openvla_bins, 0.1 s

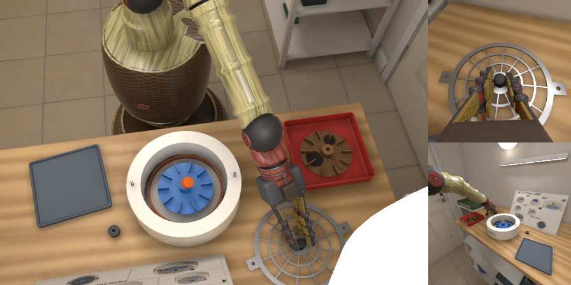R 194 219 1004, 34 87 34, -87 43 -23, 22. Camera 1025, 0 -47 -88

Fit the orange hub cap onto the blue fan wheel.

128 127 126 128 128 128 23
